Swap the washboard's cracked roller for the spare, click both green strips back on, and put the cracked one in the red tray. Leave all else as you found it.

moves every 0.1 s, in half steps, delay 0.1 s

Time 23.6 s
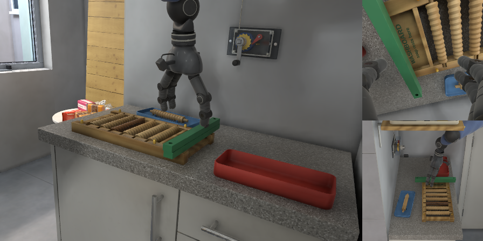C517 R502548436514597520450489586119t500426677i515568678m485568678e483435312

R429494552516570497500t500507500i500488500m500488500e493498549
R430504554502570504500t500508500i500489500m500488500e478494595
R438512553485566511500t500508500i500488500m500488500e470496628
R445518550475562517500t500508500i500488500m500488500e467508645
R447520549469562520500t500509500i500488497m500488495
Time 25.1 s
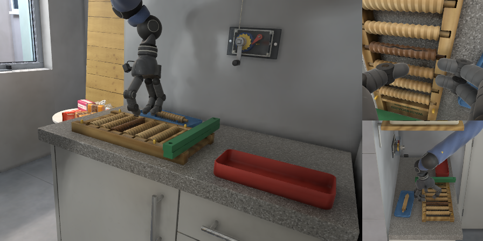C517 R475560458498598478547520586041t500467664i515531659m485531659e467440369

Rt500496496i500503501m500504501
Rm500502501
Rt500499498
Ri500501500
R499498498
hold
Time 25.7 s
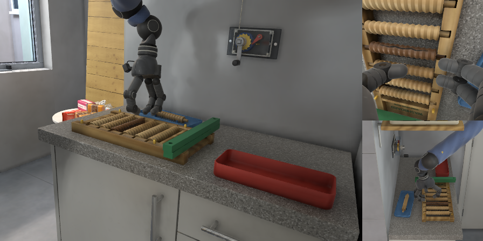C517 R475560458498598478547520586047t500464659i515534660m485534660e467440368

hold
hold
R496498502
R496502502
R496504502498500501500
R496506502
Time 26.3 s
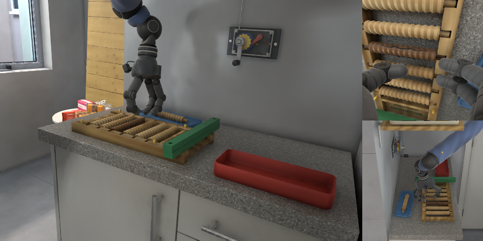C517 R475561458498598478547521586047t500464659i515534660m485534660e468441369

R496506502
R498504501
R498504501
R497504499
R497506499
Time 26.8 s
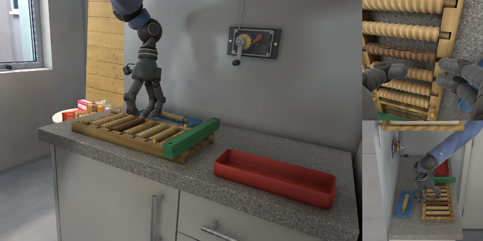C517 R475563458498597478547521586047t500464659i515534660m485534660e468442370

R497504499
R498504501
R498504501
R497506499
R497496499
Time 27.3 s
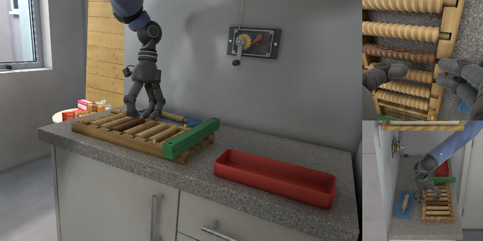C517 R475564458498598478547520586047t500464659i515533659m485534660e469442370

hold
Ri500501501
hold
hold
hold
R495498493
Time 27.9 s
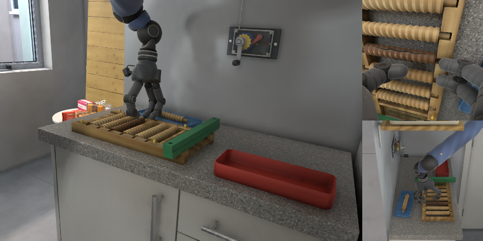C517 R475563458498597478547521586048t500464659i515535660m485534660e469442370

R493498488
R490498487
R491498489
R494496492
R496492495
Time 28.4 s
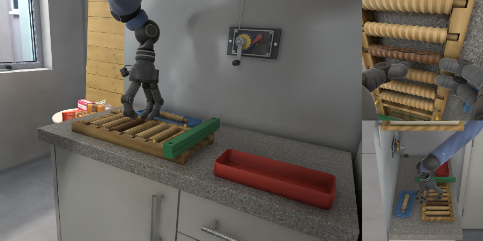C517 R473563455498597478547521586048t500464659i515537661m485534660e470442367

R496488495i500498499
R496488495i500497499
R494488496i500496499
R492488497i500495499
R491490499i500494499
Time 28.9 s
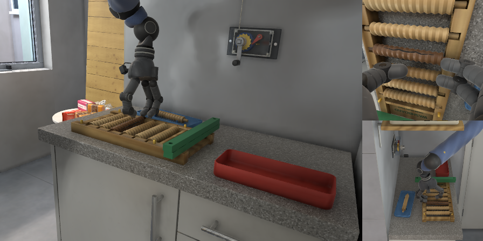C517 R473561455498597478547521586049t500464659i515537661m485534660e469440366

R489492500
R487496501i500494498
R487498501
R492498501
R496500502
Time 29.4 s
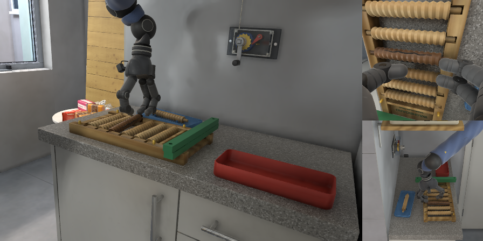C517 R471560455498597478547521586047t500464659i515534660m485534660e469440367

Ri500496499
R499502503
R500500504
R501496508i500499500
R501492506i500502501
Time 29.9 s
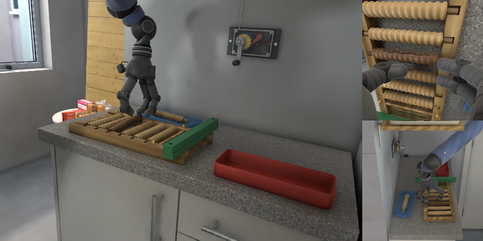C517 R471560456498597478547521586046t500464658i515531659m485534660e469440368

R500490504i500503501
R499484503503494501500i500503501
R497480503503486501500t500504500i500496500m500496500
R496482500503468503500t500510500i500495500m500495500e478478494
R493490499504448505500e477474488
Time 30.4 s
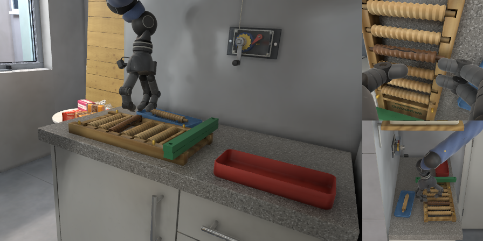C517 R471557457499598479531520593037t500470659i515530660m485531660e465437367

R493492499507434506500t500505500i500495500m500495500e484476479
R493496499509428507500t500502500i500495500m500495500e488478472
R492498497510426509500t500498500i500500501m500499500
R491496495510426509500t500502498i500497499m500497499
R492496497508426508500t500501500i500499500m500498500e495478469
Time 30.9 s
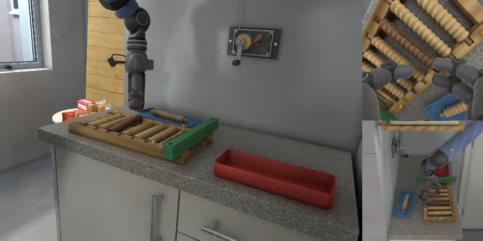C517 R470556457503599488470512595031t500473658i515526660m485527660e462431359

R492496497508426508500t500504498i500495498m500496499
R490496498509426507500t500500501i500499501m500499501e496482467
R492498497509430507500t500504499i500496499m500497499e502488464
R492502497512442503500t500499501i500501501m500501501
R495506498513456501500e515496465
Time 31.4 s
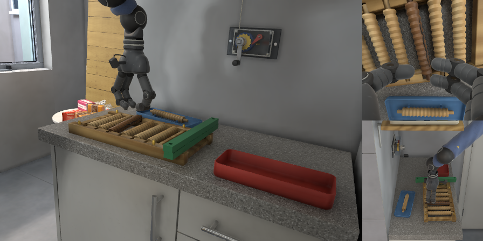C517 R468557456503600500416502555024t500476658i515523660m485524660e461426351

R495510498512474497500
R496508500509490496500
R496504502506498498500i500501500
hold
hold
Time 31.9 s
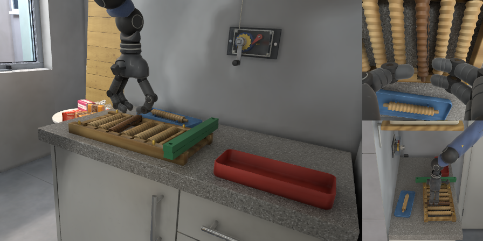C517 R468558456504600506412501548027t500475658i515524660m485525660e463426346

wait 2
R497502499502498499500
R495510498504494498500
R493516494504490498500
R493520494504490498500
R496520495502494499500
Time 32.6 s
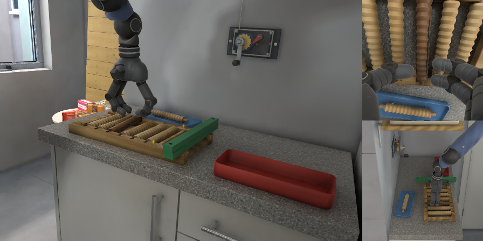C517 R467562455505599509409501542027t500475658i515524660m485525660e465426345

R497518499
R498512501
R496506502
hold
R498502501t500504500i500496500m500496500
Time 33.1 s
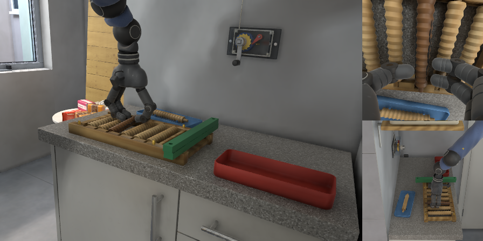C517 R467565455505599509409500542027t500475658i515524659m485525660e466428346

Rt500505501i500496501m500495500
Rt500505500i500496501m500495500
Rt500503500i500496501m500495500
Rt500503500i500496501m500495500
Rt500498500i500495500m500495500
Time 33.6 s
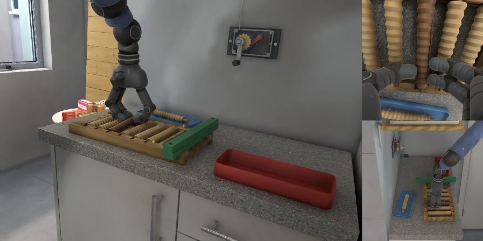C517 R467565455505599509409500541016t500479659i515518660m485518661e466428346

Rt500502498i500498499m500498499
Rt500509494i500493496m500493496
Rt500516490i500490493m500489493
Rt500517490i500488493m500487493
R496498502t500519489i500486493m500486493
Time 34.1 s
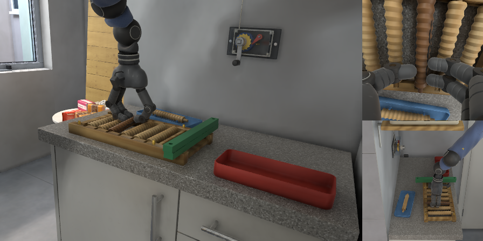C517 R467565455505599509409500542016t500479659i515517660m485517660e466428346

R496496502e496496500
R498492501
R498486501
R498480501
R496476502
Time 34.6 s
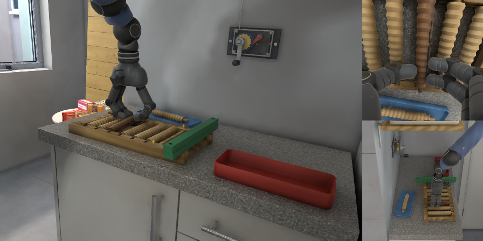C517 R467562455505599509409501542016t500479659i515518660m485517660e465427345

R496476502
R498482501
R498490501
hold
hold
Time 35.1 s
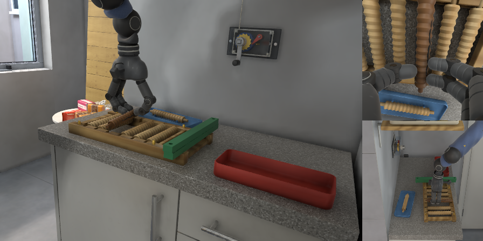C517 R467559455505599509409501542016t500479659i515518660m485517660e464425343

R496498502
hold
hold
R497498503
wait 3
R497492499
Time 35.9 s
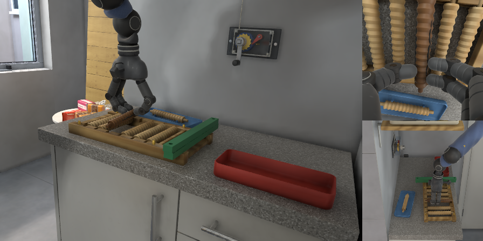C517 R467559455505599509409501542016t500479659i515518660m485517660e464425344

R498482501
R496468502e487488490
R498458501e485484485
R509454492502506499500e491484473
R525458478504514498500
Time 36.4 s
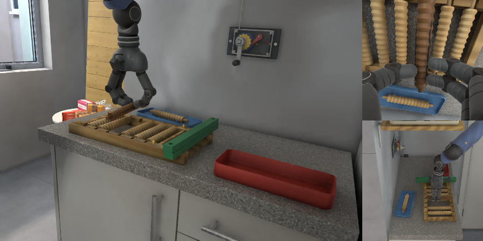C517 R468551454505599510410500543016t500479659i515518660m485517660e461422340

R555464457509526496500
R580470437514538496500e531500410
R594474425515546495500e533504401
R597476421515550495500e529508400
R597478423515550495500e524510405
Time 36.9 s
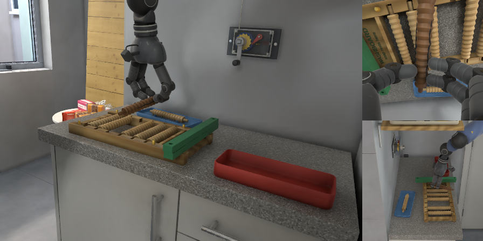C517 R489543438513597518430496572016t500479659i515518660m485517660e467422316

R597478423515550494500e520510411
R597480423513550494500e518512420
R598484425511550495500e516514430
R599492427506550498500e528524449
R599500427499550503500e546540465
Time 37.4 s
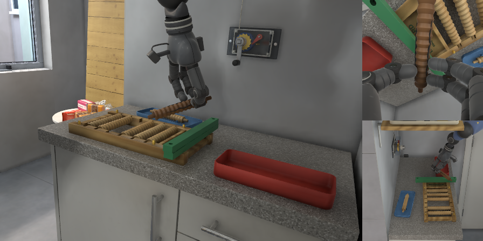C517 R517539416526595520470488595016t500479659i515518660m485517660e472426295

R600510429494550507500e544538485
R604514427491552510500e531528502
R603512425491552508500e536530508
R603514425489552509500e551546508
R601516426490552511500
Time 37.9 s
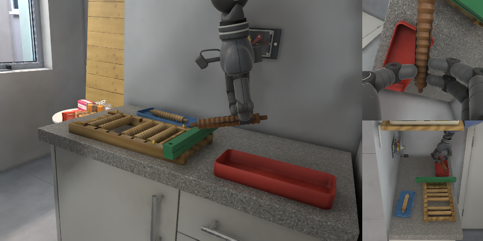C517 R547544393521598502522494597016t500479659i515518660m485517660e484436292

R598520429491550510500
R578522444492540506500
R555528461493528503500e524524526
R526526480494514502500
R507518495
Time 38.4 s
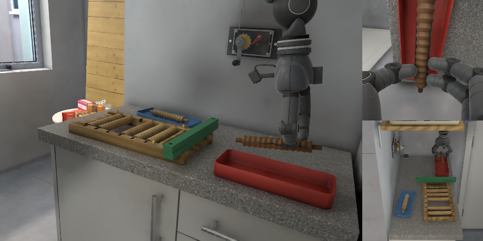C517 R563551380514599492548501588016t500479659i515518660m485517660e491443296

R499508503
R497502503499500498500
hold
hold
R496502502
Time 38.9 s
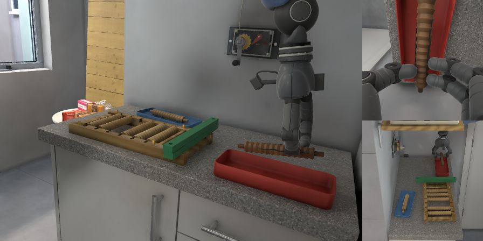C517 R563552381515599491548501588016t500479659i515518660m485517660e492444296

R496512502
R496526500
R496536500
R496538500502502499500
R496534500e516520497
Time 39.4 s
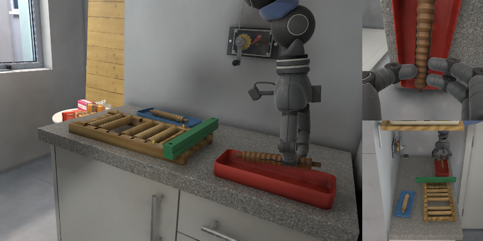C517 R563560380515599492548500588016t500479659i515518660m485517660e495448295

R497526499
R496516502
R496508502
R498504501t500515491i500489495m500489495
Rt500505497i500496498m500496498
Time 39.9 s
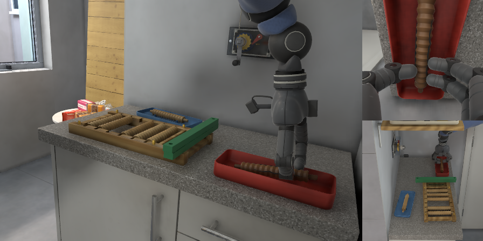C517 R563565380515599492549500587016t500479659i515518660m485518660e497450295

Rt500499500i500501500m500501500
Rt500497500i500502500m500502500
Rt500496500i500504500m500504500
Rt500496500i500504500m500505500
Ri500503500
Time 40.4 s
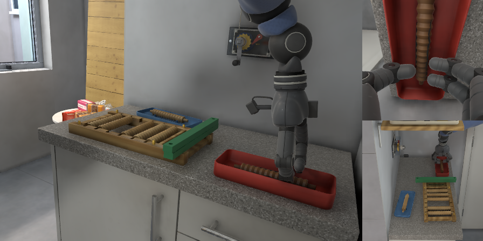C517 R563565380515599492548500587023t500475659i515521660m485522661e497450295

Rt500500499
hold
R496492502
R496486502
R496472502502500499500
R497460499506498499500t500496501i500504500m500503500
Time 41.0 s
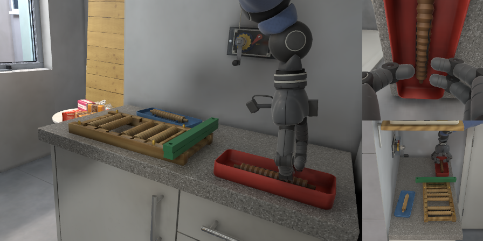C517 R563564380515599492548500587024t500476658i515522660m485523661e496449294

R497448499514498496500t500490501i500510500m500510500e487490455
R495444498518498497500
R496452500518498497500t500494500
R498468501514498496500
R499486503
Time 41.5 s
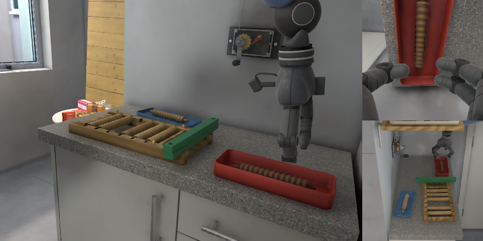C517 R562551380518598505547487587043t500466659i515532660m485532661e492447280

hold
hold
hold
R496496500
hold
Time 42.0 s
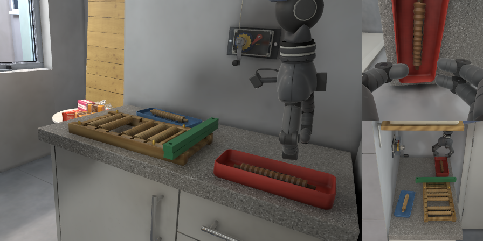C517 R563551380518598507546485587044t500466659i515532660m485533661e492447279

hold
R498496501
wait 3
Rt500498502i500503502m500502502
Rt500487512i500515512m500514512
Rt500468519i500536519m500535519
Rt500454515i500544515m500544515
